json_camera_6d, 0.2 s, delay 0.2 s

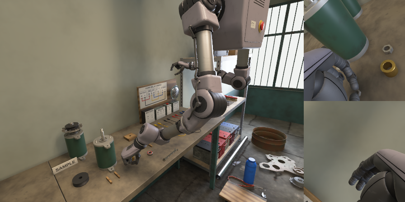R 188 -251 1248, -64 56 53, -62 -78 8, 36, tips 15 22 124, 23 73 126, 5 73 125, -11 40 66, -27 38 59. L -108 332 765, 6 96 28, 99 -3 -10, 0, tips 15 -36 108, 22 -55 110, 5 -45 65, -12 -42 57, -28 -39 52. Base. Camera 556, -6 -96 -29
{"right": {"position": [0.188, -0.251, 1.248], "rotation": [-0.461, 0.279, -0.842, -0.617, -0.783, 0.078], "gripper": 0.036, "thumb": [0.015, 0.022, 0.124], "index": [0.023, 0.073, 0.126], "middle": [0.005, 0.073, 0.125], "ring": [-0.011, 0.040, 0.066], "little": [-0.027, 0.038, 0.059]}, "left": {"position": [-0.108, 0.332, 0.765], "rotation": [0.089, -0.287, 0.954, 0.994, -0.031, -0.102], "gripper": 0.000, "thumb": [0.015, -0.036, 0.108], "index": [0.022, -0.055, 0.110], "middle": [0.005, -0.045, 0.065], "ring": [-0.012, -0.042, 0.057], "little": [-0.028, -0.039, 0.052]}, "base": [0.000, 0.000, 0.000]}

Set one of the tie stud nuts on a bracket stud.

{"right": {"position": [0.188, -0.251, 1.248], "rotation": [-0.459, 0.278, -0.844, -0.617, -0.783, 0.077], "gripper": 0.036, "thumb": [0.015, 0.021, 0.124], "index": [0.023, 0.073, 0.126], "middle": [0.005, 0.073, 0.125], "ring": [-0.012, 0.040, 0.065], "little": [-0.027, 0.038, 0.059]}, "left": {"position": [-0.151, 0.246, 0.730], "rotation": [0.175, -0.274, 0.946, 0.982, -0.027, -0.189], "gripper": 0.000, "thumb": [0.016, -0.039, 0.106], "index": [0.022, -0.052, 0.108], "middle": [0.005, -0.045, 0.065], "ring": [-0.011, -0.041, 0.058], "little": [-0.027, -0.039, 0.052]}, "base": [0.000, 0.000, 0.000]}
